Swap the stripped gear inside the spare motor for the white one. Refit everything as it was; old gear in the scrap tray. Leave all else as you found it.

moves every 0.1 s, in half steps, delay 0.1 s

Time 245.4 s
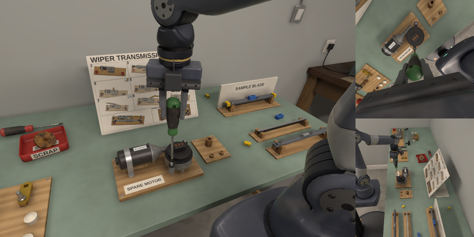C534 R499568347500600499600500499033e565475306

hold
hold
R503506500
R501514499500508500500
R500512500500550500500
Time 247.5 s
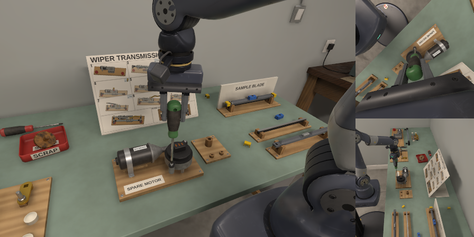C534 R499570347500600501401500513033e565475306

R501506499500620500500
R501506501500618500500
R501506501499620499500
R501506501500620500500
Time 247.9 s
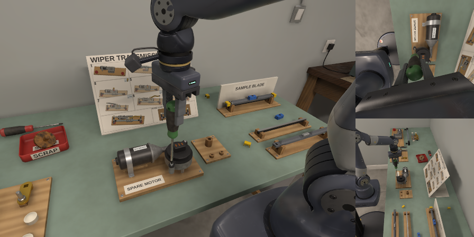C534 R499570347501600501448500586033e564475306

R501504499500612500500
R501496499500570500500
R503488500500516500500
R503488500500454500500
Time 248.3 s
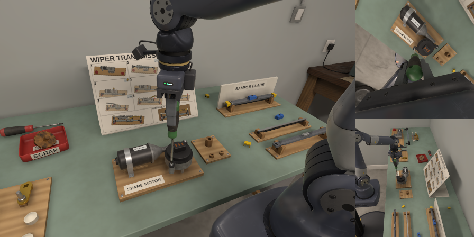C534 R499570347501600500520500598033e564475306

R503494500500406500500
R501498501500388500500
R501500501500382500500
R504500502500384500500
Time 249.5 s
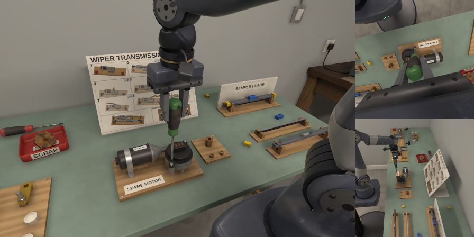C534 R499569347499600501417500444033e566475305

R500498500500382500500
R500500500500384500500
R501500501500382500500
R501498501500382500500
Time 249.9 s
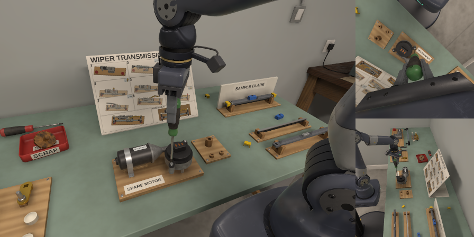C534 R499568347498600500492500400033e565475306

R501498499500382500500
R501500499500384500500
R500500500500382500500
R500498500501382501500
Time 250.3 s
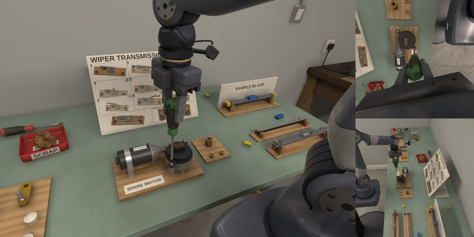C534 R499568347499600499573500432033e565475306

R501498499501388501500
R503498500500430500500
R503500500500474500500
hold
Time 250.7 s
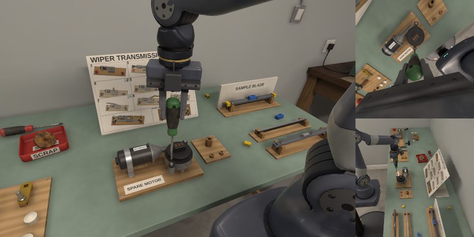C534 R499568347500600499600500499033e564475306

hold
R503508500
R503514500500508500500
R501510501500550500500
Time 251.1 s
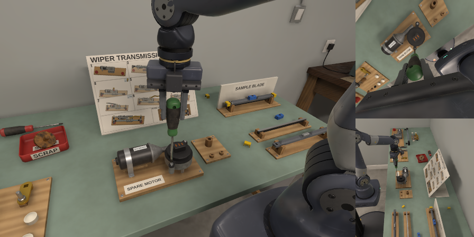C534 R499569347500600499600500500033e564475306

R501504501500594500500
R501504501500614500500
R501506501500620500500
R503504503500620500500
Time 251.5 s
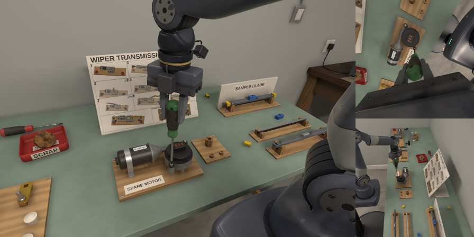C534 R499570347499600499584500445033e564475306

R504504502500620500500
R504504502500620500500
R503506500500618500500
R503504500501618499500
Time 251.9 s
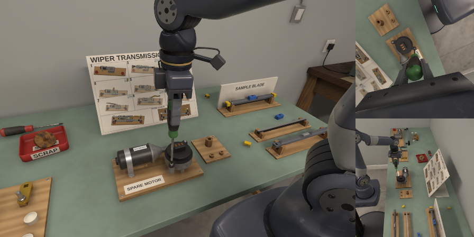C534 R499570347498600500509500400033e565475306

R503504500499620499500
R504504502500620500500
R503504500500620500500
R503504500499620499500
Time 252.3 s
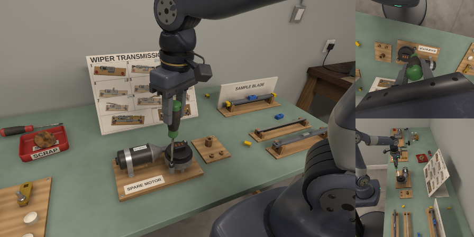C534 R499570347499600501428500431033e565475306

R503504500499618499500
R501504499500620500500
R503504497501622499500
R501504499500620500500
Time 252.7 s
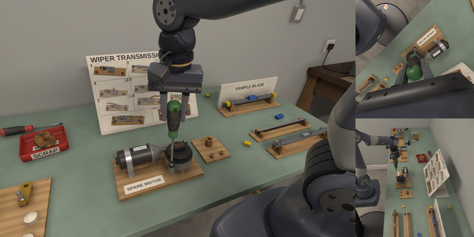C534 R499570347500600501401500513033e565475306

R503506500499620499500
R501504501499620499500
R501504499500620500500
R501504499500620500500
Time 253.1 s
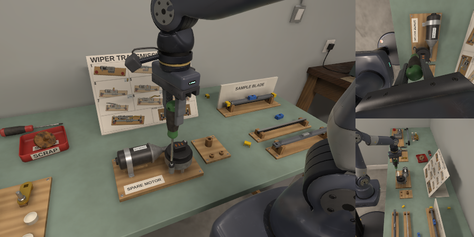C534 R499570347501600501449500586033e564475306

R503504500500612500500
R501496501500572500500
R503488500500518500500
R503488500500454500500
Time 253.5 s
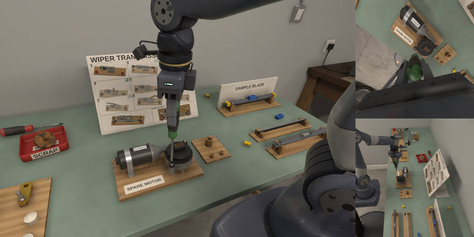C534 R499570347501600500520500598033e564475306

R503494500500406500500
R501498501500386500500
R501500501500382500500
R503500500500384500500
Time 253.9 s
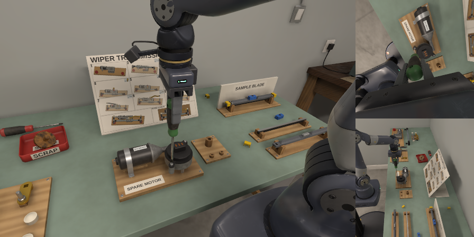C534 R499568347501600501463500593033e565475306

R503500500500380500500
R501498501500380500500
R501498501500382500500
R501498501500382500500
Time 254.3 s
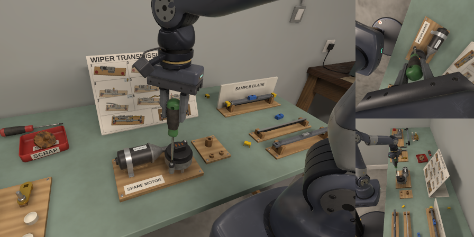C534 R499569347500600501405500530033e565475305

R503498503500382500500
R501498501500382500500
R501500501500384500500
R500500500500382500500
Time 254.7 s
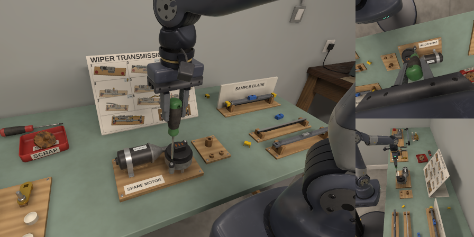C534 R499568347499600501417500444033e566475305

R500500500500380500500
R500498500500380500500
R501498501500382500500
R503498500500382500500
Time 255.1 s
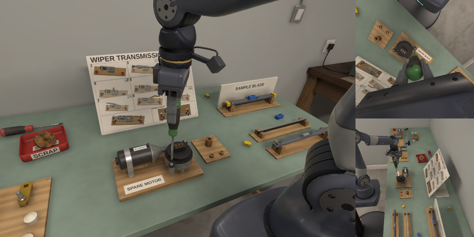C534 R499569347499600500492500400033e565475306

R501500499500382500500
R500500500500382500500
R500498500500382500500
R501498499501380501500
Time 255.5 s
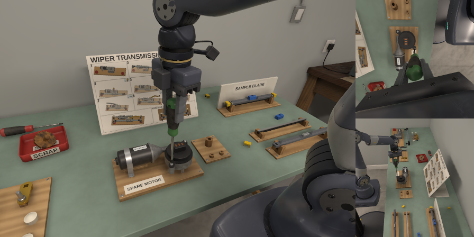C534 R499569347499600499572500431033e565475306

R501500499501388501500
R503500500500432500500
R503498500500476500500
hold
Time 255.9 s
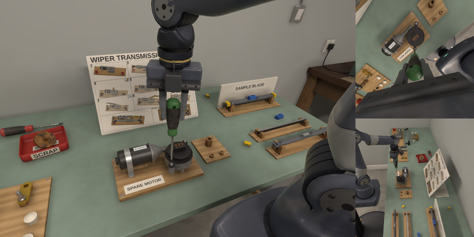C534 R499569347500600499600500499033e564475306

hold
R501508501
R503516500500508500500
R503512500500550500500
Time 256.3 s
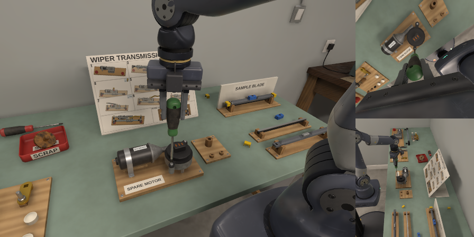C534 R499569347500600499600500500033e564475306

R503504500500594500500
R501504501500616500500
R501504501500618500500
R501504501500618500500
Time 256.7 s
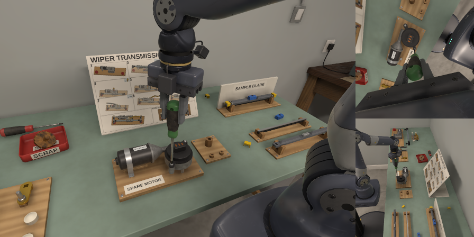C534 R499570347499600499583500445033e564475306

R501506501500618500500
R501504501500620500500
R503504500500620500500
R503504500500618500500
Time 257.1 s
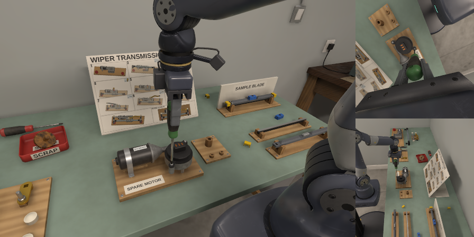C534 R499570347499600500509500400033e565475306

R503506500500622500500
R503504500500620500500
R503504500500618500500
R503504500500620500500
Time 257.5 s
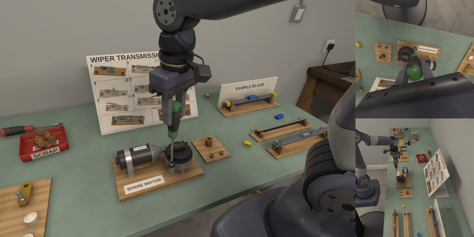C534 R499570347499600501428500431033e565475306

R503506500500620500500
R503506500500622500500
R503506500500618500500
R501506501499618499500
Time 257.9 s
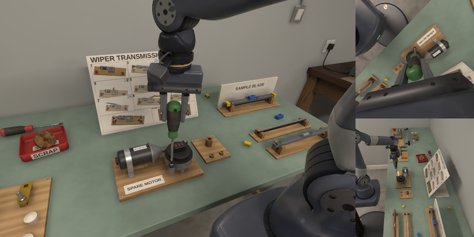C534 R499570347500600501401500514033e565475306

R501504501499618499500
R503504500500622500500
R501504499500620500500
R501504499500618500500
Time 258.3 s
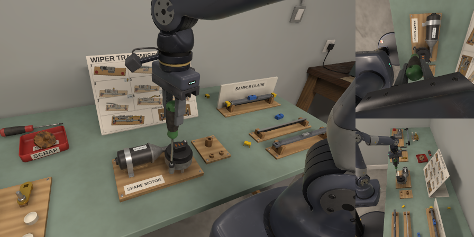C534 R499570347501600500449500586033e564475306

R500504500500612500500
R503496500500570500500
R503488500500518500500
R503488500500456500500
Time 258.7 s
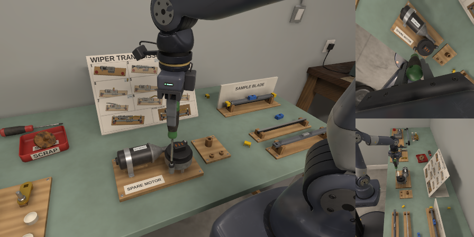C534 R499570347501600500520500598033e564475306

R501494501500406500500
R501498501500386500500
R501500501500382500500
R503500500500382500500
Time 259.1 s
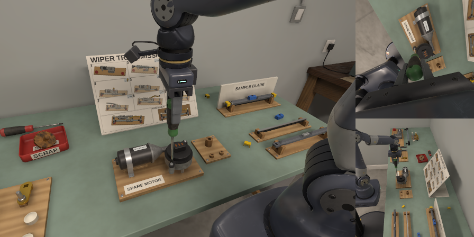C534 R499569347501600501464500593033e565475306

R503500500500382500500
R503498500500382500500
R501498501500380500500
R501498501500382500500
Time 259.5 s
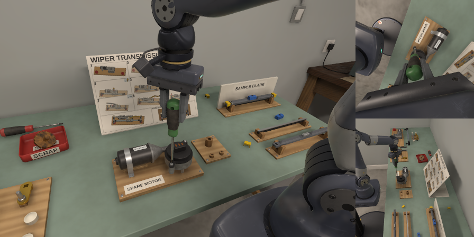C534 R499569347500600501405500530033e565475306

R501500501500382500500
R501500501500380500500
R501498501500382500500
R500498500500382500500
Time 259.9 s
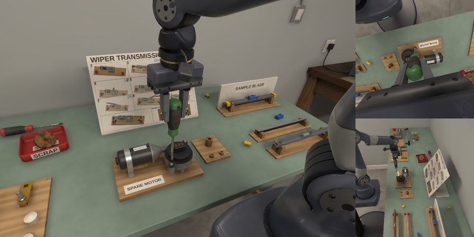C534 R499569347499600501417500444033e565475306

R501498499500380500500
R501500499500382500500
R501500501500380500500
R501498501500380500500
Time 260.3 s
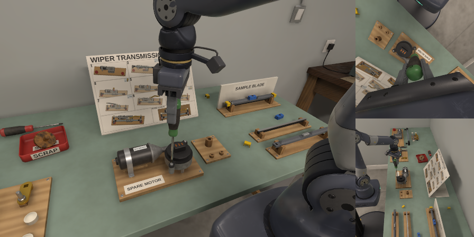C534 R499569347499600500491500400033e565475306

R501498499500382500500
R501500499500384500500
R501500501500382500500
R501498501501382501500
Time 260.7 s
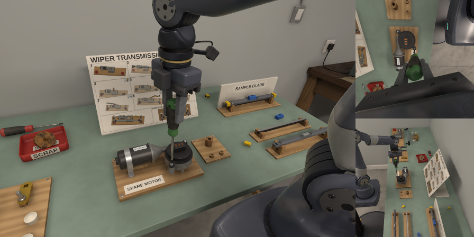C534 R499569347500600499573500432033e565475306

R501498499501392501500
R501498499500430500500
R503500500500476500500
hold
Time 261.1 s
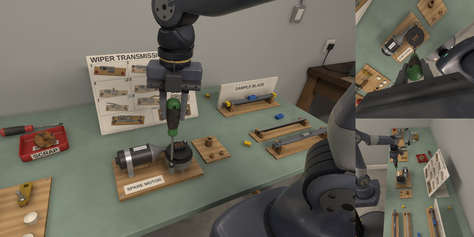C534 R499569347500600499600500498033e565475306

hold
R500506500
R500514500500508500500
R501512501500550500500
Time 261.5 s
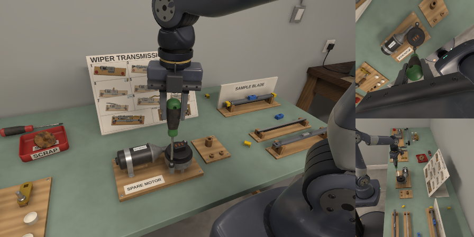C534 R499569347500600499600500500033e564475306

R503508500500594500500
R501506501500614500500
R501506501500616500500
R501506501500620500500
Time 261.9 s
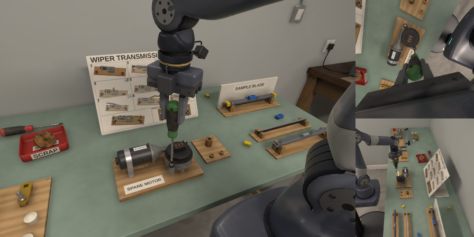C534 R499570347500600499584500445033e564475306

R503506500500620500500
R504506502500620500500
R504506502500618500500
R503506500500620500500
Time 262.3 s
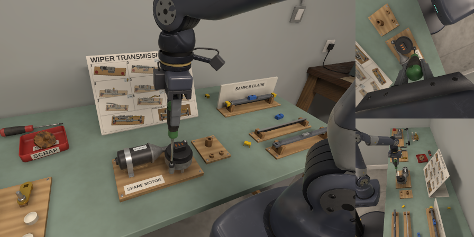C534 R499570347499600500509500400033e564475306

R503506500501620499500
R503506500499620499500
R503506500499620499500
R503506500500618500500
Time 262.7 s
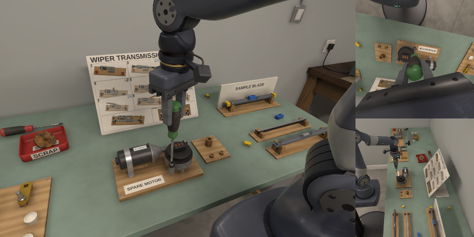C534 R499570347499600501427500431033e565475306

R504506499500618500500
R503506500499618499500
R501506499499620499500
R501504499499620499500
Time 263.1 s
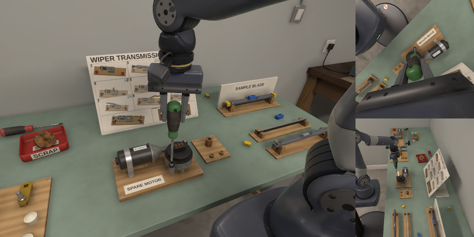C534 R499570347500600501401500513033e565475306

R503504497500620500500
R501504499500620500500
R501504499500622500500
R503504500499620501500
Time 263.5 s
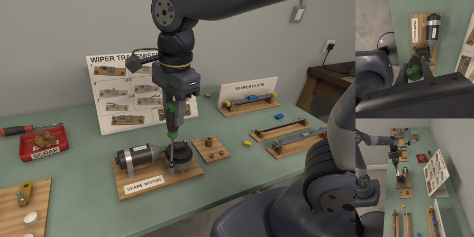C534 R499570347501600501448499586033e564475306

R503504500499612501500
R500504500497570500500
R500504500499526499500
hold
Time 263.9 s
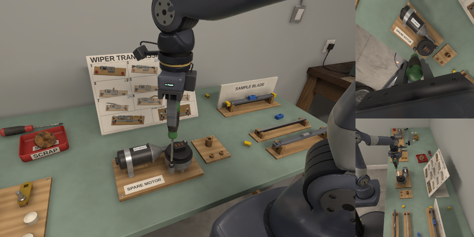C534 R499570347501600500520500598033e564475306

hold
R501496499
R501488499499492501500
R503488500499450501500
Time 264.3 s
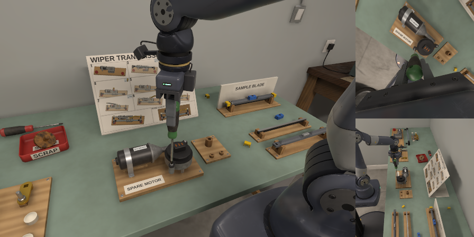C534 R499570347501600500521500598033e564475306

R504494502500406500500
R503498500500386500500
R503500500500382500500
R501500501500380500500
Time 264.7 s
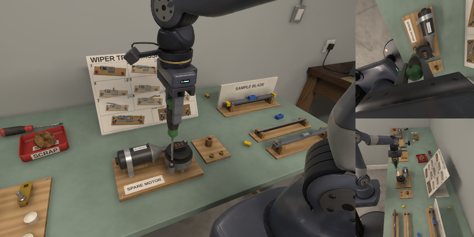C534 R499569347501600500454500589033e565475306

R501498501500382500500
R501498501500382500500
R503500500499384501500
R501500501499382501500
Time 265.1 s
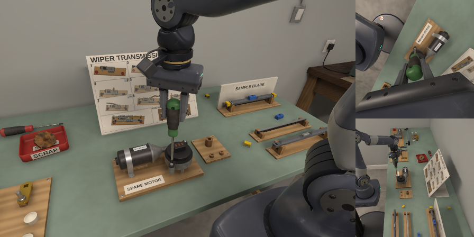C534 R499569347501600501402500520033e565475306

R501498501500380500500
R501498501500382500500
R501498501500382500500
R501500501500380500500
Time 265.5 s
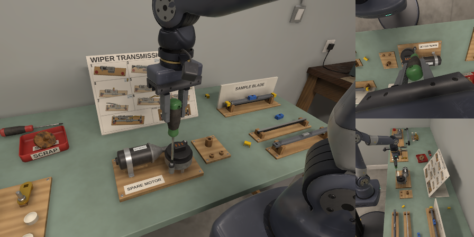C534 R499569347500600500424500435033e565475306

R500500500500382500500
R501500499500382500500
R501498499500384500500
R501498501500382500500
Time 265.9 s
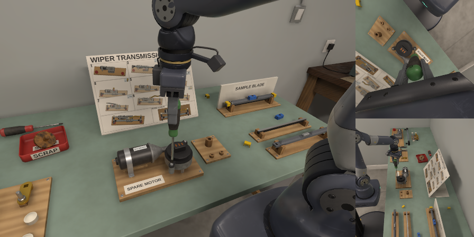C534 R499569347500600500503500400033e565475306

R501498501500382500500
R501500499500380500500
R501500499499380501500
R500498500499382501500
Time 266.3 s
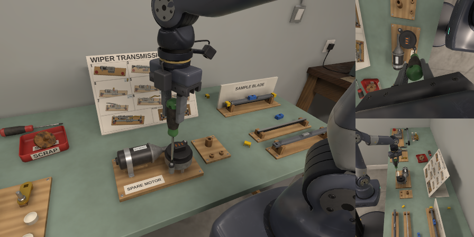C534 R499569347500600500581500441033e565475306

R500498500501392501500
R503500500501430501500
R503500500500476500500
R503498500500496500500
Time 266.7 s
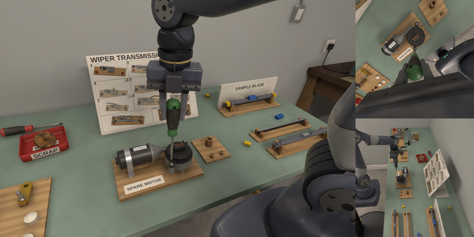C534 R499569347500600499600500500033e565475306

hold
hold
R501508501
R501516501500508500500
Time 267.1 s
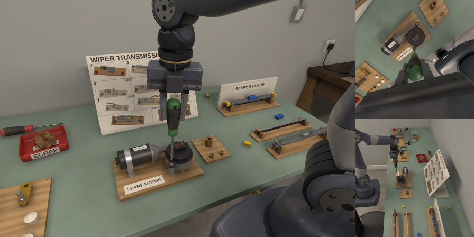C534 R499569347500600500600500500033e565475306

R503512500500546500500
R503508500500588500500
R501506501500610500500
R501506501500612500500
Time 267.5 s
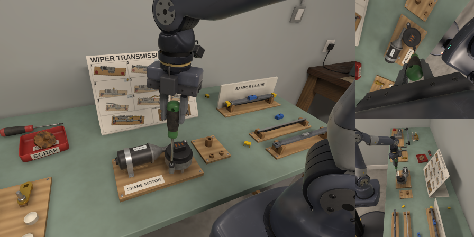C534 R499570347500600499590500457033e564475306

R501506501500612500500
R501506501500614500500
R501506501500612500500
R503506500500604500500
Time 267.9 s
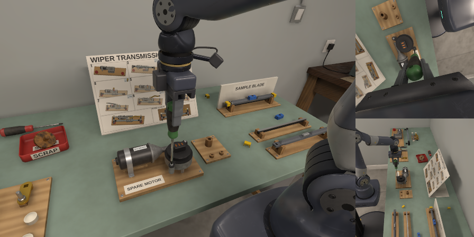C534 R499570347499600500527500404033e564475306

R503506500500566500500
hold
hold
R501506501500502500500
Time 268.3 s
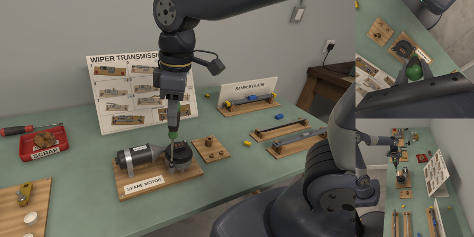C534 R499570347499600500489500401033e564475306

hold
R503506500500508500500
R503506500500548500500
R503506500500592500500
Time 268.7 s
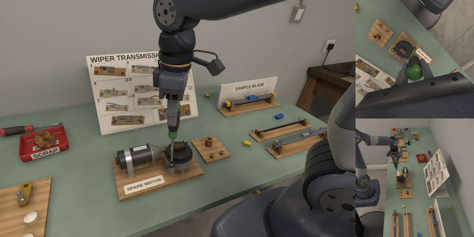C534 R499570347499600500481500402033e564475306

R503506500500612500500
R503506500500610500500
R503506500499572499500
hold
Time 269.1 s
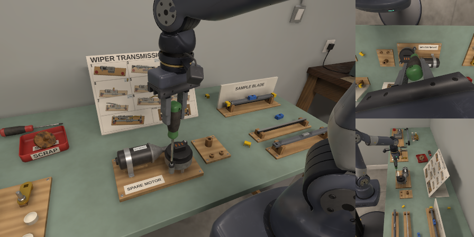C534 R499570347499600501420500440033e565475306

R503506500500508500500
hold
hold
R501494501
R503478503499502499500
